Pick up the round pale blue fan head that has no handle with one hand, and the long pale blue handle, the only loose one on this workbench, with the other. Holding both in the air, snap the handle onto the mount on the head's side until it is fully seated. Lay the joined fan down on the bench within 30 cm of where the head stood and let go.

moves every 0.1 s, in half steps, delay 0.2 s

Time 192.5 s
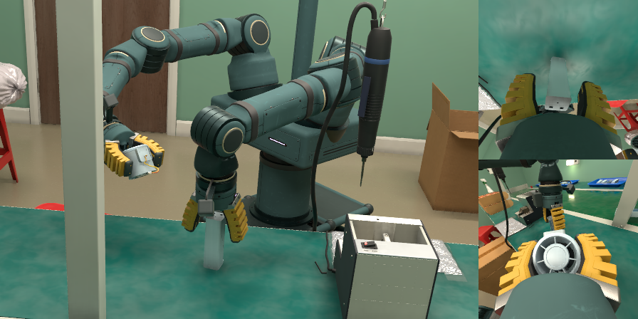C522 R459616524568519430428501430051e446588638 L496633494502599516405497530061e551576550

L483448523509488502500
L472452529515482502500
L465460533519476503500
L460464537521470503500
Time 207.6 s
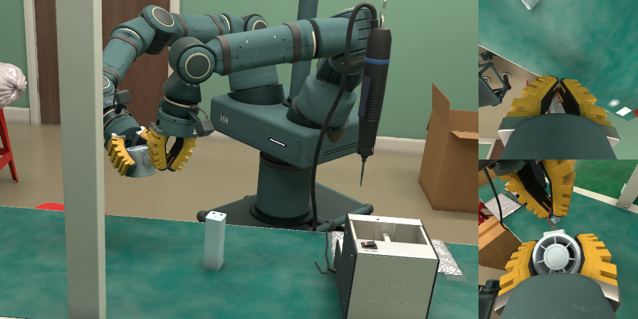C522 R460616525562548438429501430051e450575636 L471611514482598494414482453000e555555554

R500500498505502503500 L499500496500478482500
R500500498503500505500 L499500496500478482500
R498500499503500505500 L499500496500480484500
L500500498499486488500
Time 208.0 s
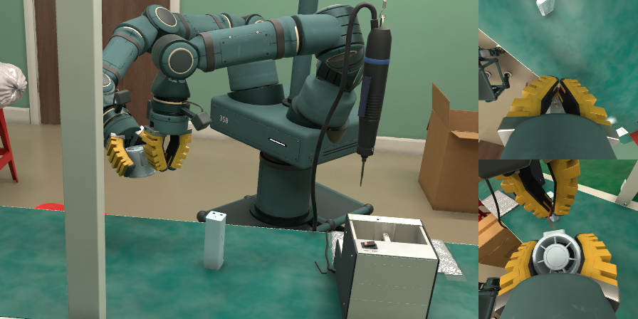C522 R460617525560551438428501431051e451574635 L471611513496600493421492439000e547554556

L500502498500490492500
L498500500499494496500
L500500500500498498500
hold
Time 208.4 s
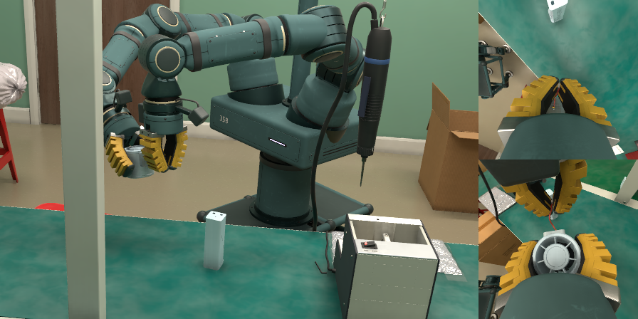C522 R459617525559554439428500431051e452573634 L471611513506600493428499431000e541556558

hold
L500500500498500499500
L501500498495500495500
L503500497494500493500
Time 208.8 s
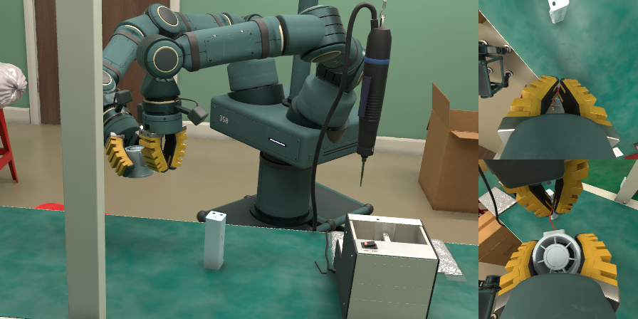C522 R459617525559553439428500431051e452573634 L471611513507599492429500430000e541556558

L505498497492500492500
L505498495492500492500
L503498495492500492500
L503500495492500494500
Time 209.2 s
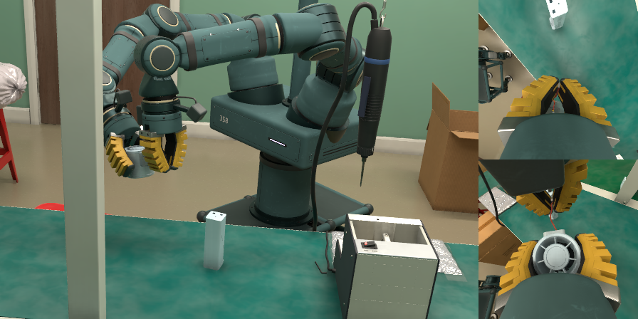C522 R459617525559553439428500431051e452573634 L472611512512598487429500430000e540555558

L503500497494500493500
hold
hold
hold
